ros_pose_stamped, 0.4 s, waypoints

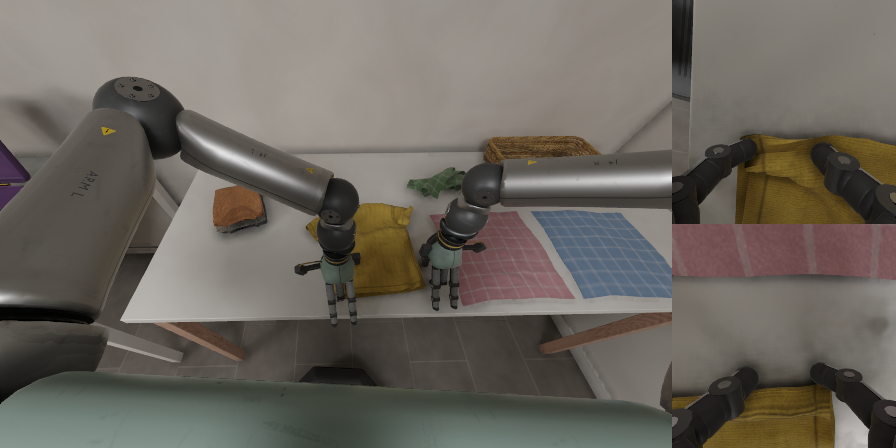R 434 -242 20, -3 1 -100, -99 -16 3, 38, tips 0 -28 145, 23 100 132, 0 27 146, -23 98 133. L 387 11 20, -3 -1 -100, 98 20 -3, 40, tips 0 29 145, 23 -100 132, 0 -28 147, -23 -103 129. Base. Camera 130 2 613, 61 3 -79, 4 -100 0
right_pose: {position: {x: 0.4342, y: -0.2418, z: 0.0200}, orientation: {x: 0.761, y: -0.648, z: -0.015, w: 0.009}}
right_gripper: {position: 0.0378}
right_thumb: {thumb_x: 0.0000, thumb_y: -0.0284, thumb_z: 0.1445}
right_index: {index_x: 0.0230, index_y: 0.0997, index_z: 0.1318}
right_middle: {middle_x: 0.0000, middle_y: 0.0271, middle_z: 0.1463}
right_ring: {ring_x: -0.0230, ring_y: 0.0982, ring_z: 0.1331}
left_pose: {position: {x: 0.3873, y: 0.0109, z: 0.0197}, orientation: {x: -0.631, y: -0.776, z: 0.011, w: 0.007}}
left_gripper: {position: 0.0395}
left_thumb: {thumb_x: 0.0000, thumb_y: 0.0294, thumb_z: 0.1452}
left_index: {index_x: 0.0230, index_y: -0.0999, index_z: 0.1315}
left_middle: {middle_x: 0.0000, middle_y: -0.0278, middle_z: 0.1467}
left_ring: {ring_x: -0.0230, ring_y: -0.1025, ring_z: 0.1291}
base: {forward: 0.0000, left: 0.0000, turn_left: 0.000}

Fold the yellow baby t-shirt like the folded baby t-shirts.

right_pose: {position: {x: 0.4302, y: -0.2294, z: 0.0338}, orientation: {x: 0.758, y: -0.651, z: -0.012, w: 0.012}}
right_gripper: {position: 0.0427}
right_thumb: {thumb_x: 0.0000, thumb_y: -0.0314, thumb_z: 0.1445}
right_index: {index_x: 0.0230, index_y: 0.1026, index_z: 0.1289}
right_middle: {middle_x: 0.0000, middle_y: 0.0291, middle_z: 0.1463}
right_ring: {ring_x: -0.0230, ring_y: 0.1024, ring_z: 0.1290}
left_pose: {position: {x: 0.3869, y: 0.0119, z: 0.0178}, orientation: {x: -0.630, y: -0.776, z: 0.012, w: 0.010}}
left_gripper: {position: 0.0411}
left_thumb: {thumb_x: 0.0000, thumb_y: 0.0309, thumb_z: 0.1458}
left_index: {index_x: 0.0230, index_y: -0.1034, index_z: 0.1281}
left_middle: {middle_x: 0.0000, middle_y: -0.0282, middle_z: 0.1468}
left_ring: {ring_x: -0.0230, ring_y: -0.1027, ring_z: 0.1292}
base: {forward: 0.0002, left: 0.0002, turn_left: 0.000}
